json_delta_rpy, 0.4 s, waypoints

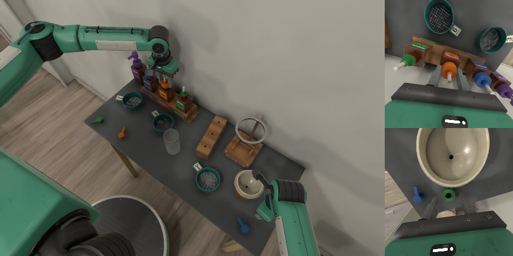R 418 -534 826, 0 0 -100, 95 -30 0, 54. L 670 14 917, 1 0 -100, 0 100 0, 38. Base. Camera 175 -392 1617, 44 25 -86, 49 -87 0

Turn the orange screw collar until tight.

{"right": {"position": {"x": -0.3, "y": 0.2, "z": -0.2}}, "left": {"position": {"x": 0.0, "y": 0.9, "z": -0.1}, "rotation": {"roll": 0.4, "pitch": 0.2, "yaw": -54.6}, "grip": 0.32}}
